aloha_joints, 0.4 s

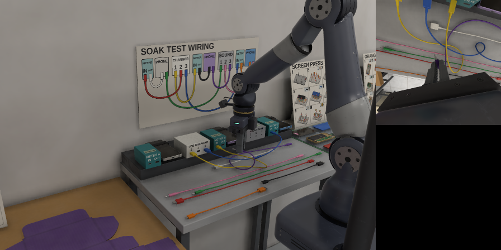R joints -9 26 103 1 51 -20, 429 60 102, 0 1 -100, 47 -88 -1, 8. Torso joints 524. Base. Camera -379 798 591, 78 -51 -35, -54 -84 1
[-0.154, 0.446, 1.804, 0.013, 0.889, -0.349, 0.07, 0.524, 0.000, 0.000, 0.000]

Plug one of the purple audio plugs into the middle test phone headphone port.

[0.080, 0.534, 1.688, 0.000, 0.922, -0.182, 0.00, 0.524, 0.000, 0.000, 0.000]
